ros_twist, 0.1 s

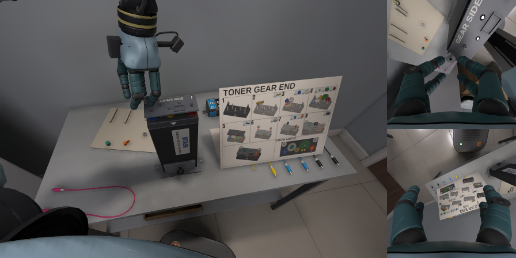R 362 -250 495, 0 0 -100, 0 100 0, 112, tips 19 -66 131, 19 66 131, -19 66 131, -19 -66 131. L 365 206 345, -19 17 -97, -67 -74 0, 23, tips 19 19 131, 19 -20 131, -19 -20 131, -19 19 131. Base. Camera 125 18 594, 59 15 -79, 25 -97 0

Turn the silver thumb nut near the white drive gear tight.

right_twist: {linear: {x: 0.000, y: 0.000, z: 0.000}, angular: {x: 0.00, y: 0.00, z: 0.00}}
right_gripper: {position: 0.112}
right_thumb: {thumb_x: 0.000, thumb_y: 0.000, thumb_z: 0.000}
right_index: {index_x: 0.000, index_y: 0.000, index_z: 0.000}
right_middle: {middle_x: 0.000, middle_y: 0.000, middle_z: 0.000}
right_ring: {ring_x: 0.000, ring_y: 0.000, ring_z: 0.000}
left_twist: {linear: {x: -0.011, y: -0.038, z: 0.002}, angular: {x: -0.01, y: 0.01, z: 2.21}}
left_gripper: {position: 0.023}
left_thumb: {thumb_x: 0.000, thumb_y: 0.000, thumb_z: 0.000}
left_index: {index_x: 0.000, index_y: 0.000, index_z: 0.000}
left_middle: {middle_x: 0.000, middle_y: 0.000, middle_z: 0.000}
left_ring: {ring_x: 0.000, ring_y: 0.000, ring_z: 0.000}
cmd_vel: {linear: {x: 0.000, y: 0.000}, angular: {z: 0.00}}
